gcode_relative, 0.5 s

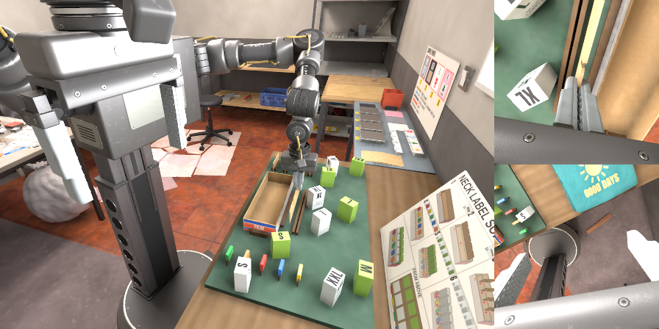R 520 -362 513, 0 0 -100, 0 -100 0, 110. L 501 211 123, 6 1 -100, -97 -22 -6, 2. Base. Camera 746 -505 648, -46 73 -51, 85 52 -1

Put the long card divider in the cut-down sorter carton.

T2 G91 G1 X-87.3 Y-18.3 Z-2.0 A4.6 B-13.6 C-0.5 S0.0
